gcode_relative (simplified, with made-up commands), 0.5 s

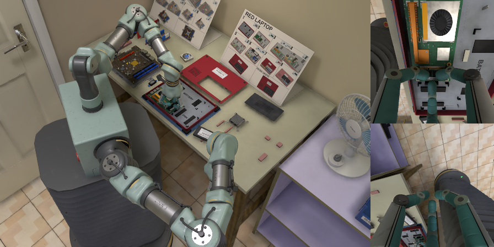R 346 -316 990, 0 0 -100, -92 39 0, 13, tips 0 -15 146, 13 7 146, -13 7 147. L 383 212 826, 0 0 -100, 62 79 0, 16, tips 0 16 132, 14 -7 132, -14 -8 132. Base. Camera -3 -848 2136, 24 57 -79, 93 -37 1

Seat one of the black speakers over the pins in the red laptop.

T1 G91 G1 X0.0 Y-0.3 Z-0.1 A0.0 B0.0 C0.0 S13.8
T2 G91 G1 X-6.3 Y14.5 Z13.3 A0.0 B0.1 C-0.5 S27.7
T2 M100 (thumb) 0.0 5.9 -0.1
T2 M100 (index) 4.5 -3.1 0.4
T2 M100 (middle) -4.4 -2.8 0.2
